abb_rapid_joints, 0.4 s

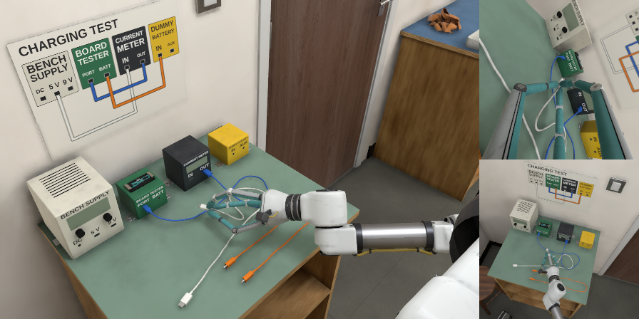R joints 6 44 -43 109 -15 -17 111, 603 -110 857, 80 49 -33, 59 -64 49, 4, tips 0 -8 200, 8 4 199, -7 5 200. Torso joints 387. Camera 13 280 1593, 60 -49 -64, -64 -77 -1
MoveAbsJ [5.8,44.2,-43.2,109.4,-14.6,-16.6,111.2], vmax, fine, tool0;
g_MoveTo 4.2;
Set_thumb [0.0,-7.7,199.8];
Set_index [7.9,4.0,199.2];
Set_middle [-7.2,5.3,199.8];
Set_torso [387.4];

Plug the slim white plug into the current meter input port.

MoveAbsJ [-0.5,27.0,-32.2,106.6,-28.6,-29.6,113.4], vmax, fine, tool0;
g_MoveTo 0.6;
Set_thumb [0.0,-4.8,198.3];
Set_index [7.3,3.9,199.2];
Set_middle [-5.0,2.2,198.7];
